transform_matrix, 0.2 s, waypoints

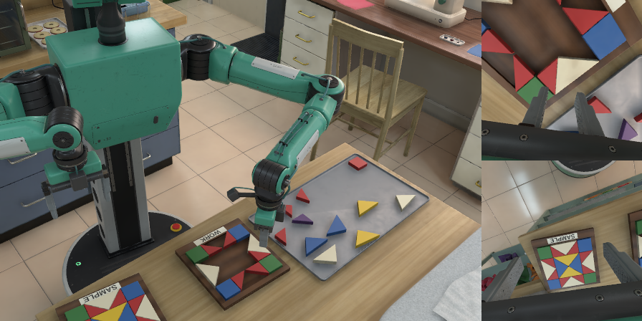R 443 -234 1042, 0 0 -100, 0 100 0, 110. L 583 189 851, 1 -1 -100, -73 69 -1, 37. Base. Camera 1350 -375 1853, -67 41 -62, 50 86 4
right matrix: -1.000 0.000 -0.002 0.443 0.000 1.000 0.001 -0.234 0.002 0.001 -1.000 1.042; gripper: 0.110
left matrix: -0.685 -0.728 0.009 0.583 -0.728 0.685 -0.006 0.189 -0.002 -0.010 -1.000 0.851; gripper: 0.037
base: 0.000 0.000 0.000

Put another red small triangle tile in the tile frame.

right matrix: -1.000 0.000 -0.002 0.443 0.000 1.000 0.000 -0.234 0.002 0.000 -1.000 1.041
left matrix: -0.780 -0.626 0.007 0.559 -0.626 0.780 -0.006 0.224 -0.002 -0.010 -1.000 0.856; gripper: 0.041
